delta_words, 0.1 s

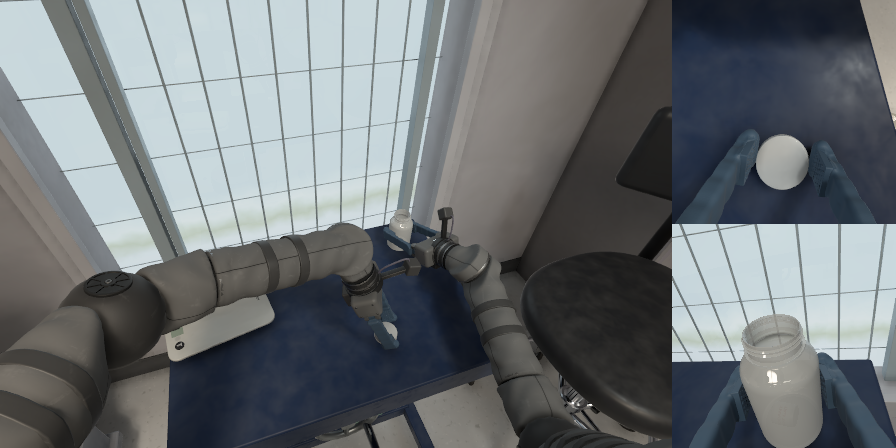R 167 618 691, -47 31 83, 87 0 49, 54. L 109 644 410, 38 93 -2, -7 0 -100, 46. Camera 1435, 0 65 76, 100 0 0

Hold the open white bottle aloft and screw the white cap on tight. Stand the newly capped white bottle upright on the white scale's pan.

R right 0 tipaway 0 close 7 L right 0 tipaway 0 close 5
